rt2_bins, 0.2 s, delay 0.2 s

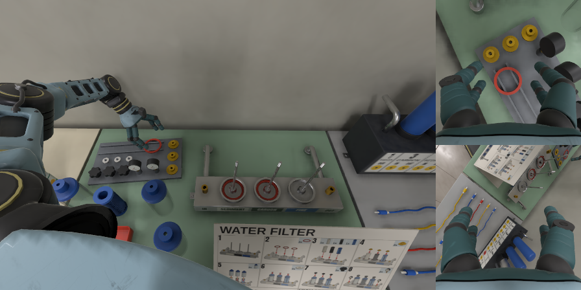R 375 -434 1254, 12 47 -88, 34 81 48, 112, tips 19 -66 131, 19 66 131, -19 66 131, -19 -66 131. L 445 467 892, 0 -51 -86, -100 0 0, 83, tips 19 50 131, 19 -49 131, -19 -49 131, -19 49 131. Base. Head 25 54. Camera 119 31 1502, 53 25 -81, 42 -91 0

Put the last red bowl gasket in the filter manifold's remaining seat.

0 128 128 128 128 128 128 0 128 128 128 128 128 128 128 128 128 128 128 128 127 127 128 128 128 128 66 128 128 128 128 128 128 128 128 128 128 128 128 128 128 128 128 128
